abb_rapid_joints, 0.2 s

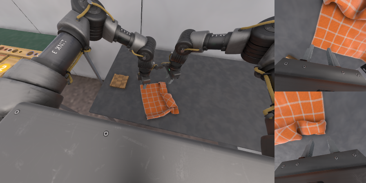R joints 98 12 -117 86 -65 9 50, 558 -121 872, 1 0 -100, 91 42 1, 43. L joints 99 3 -119 96 -61 6 117, 490 48 856, 0 0 -100, -91 -42 0, 44. Torso joints 723. Base. Head 12 60. Camera 115 13 1402, 49 10 -87, 21 -98 0
T_ROB_R: MoveAbsJ [98.0,11.5,-116.8,86.1,-65.2,9.3,49.8], vmax, fine, tool0;
T_ROB_R: g_MoveTo 43.2;
T_ROB_L: MoveAbsJ [98.7,2.9,-119.1,95.7,-60.6,5.9,117.0], vmax, fine, tool0;
T_ROB_L: g_MoveTo 43.7;
Set_torso [723.3];
Set_base [0.0,0.0,0.0];
Set_head [12.0,60.0];

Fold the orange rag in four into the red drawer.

T_ROB_R: MoveAbsJ [98.0,11.6,-116.8,86.2,-65.2,9.2,49.8], vmax, fine, tool0;
T_ROB_L: MoveAbsJ [98.7,2.9,-119.1,95.9,-60.6,5.7,117.2], vmax, fine, tool0;
Set_base [0.1,0.0,0.0];
